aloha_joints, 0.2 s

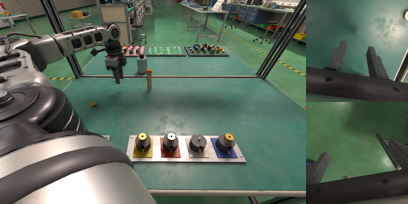R joints 39 108 -4 113 -60 115 -145, 250 -420 282, 0 1 -100, 20 98 1, 110. L joints 92 94 -89 87 90 -93 -59, 328 578 78, 0 0 -100, 78 63 -1, 38. Torso joints 320. Base. Head 49 41. Camera 95 63 400, 50 56 -66, 75 -66 0
[1.601, 1.648, -1.554, 1.515, 1.569, -1.622, -1.022, 0.35, 0.684, 1.888, -0.076, 1.975, -1.044, 2.015, -2.538, 1.00, 0.320, 0.000, 0.000, 0.000, 0.849, 0.721]

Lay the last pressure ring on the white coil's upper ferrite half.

[1.573, 1.543, -1.544, 1.197, 1.559, -1.594, -1.090, 0.35, 0.697, 1.884, -0.092, 1.981, -1.049, 2.012, -2.537, 1.00, 0.322, 0.000, 0.000, 0.000, 0.848, 0.721]
